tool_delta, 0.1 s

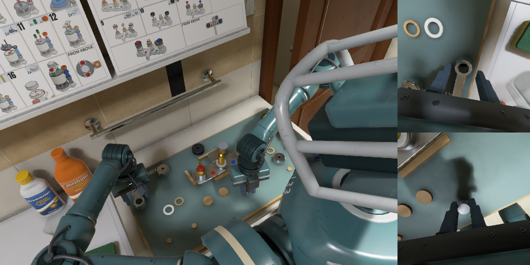R 85 785 488, 0 100 0, 98 0 20, 22. L -267 757 464, 0 100 0, -89 0 -45, 50. Base. Camera 1661, -7 72 69, 100 9 0

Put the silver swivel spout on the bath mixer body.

R505525500500500500478 L500500500 B500500500
